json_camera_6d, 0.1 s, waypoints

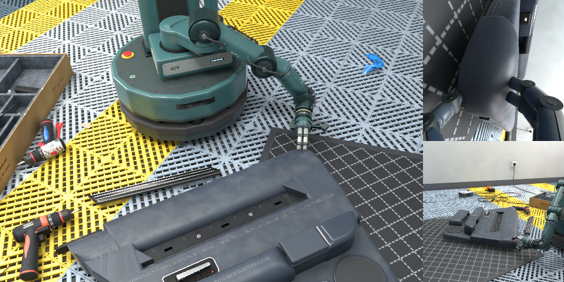R 308 33 1375, -16 85 -50, -11 -52 -85, 45, tips 0 -39 122, 10 22 124, -10 20 124. Camera 1049, -6 -73 -68
{"arm": {"position": [0.308, 0.033, 1.375], "rotation": [0.981, 0.084, -0.176, -0.107, -0.520, -0.847], "gripper": 0.045, "thumb": [0.000, -0.039, 0.122], "index": [0.010, 0.022, 0.124], "middle": [-0.010, 0.020, 0.124]}}

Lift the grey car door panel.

{"arm": {"position": [0.317, 0.025, 1.383], "rotation": [0.982, 0.076, -0.172, -0.115, -0.480, -0.870], "gripper": 0.029, "thumb": [0.000, -0.005, 0.114], "index": [0.010, -0.008, 0.110], "middle": [-0.010, -0.010, 0.110]}}
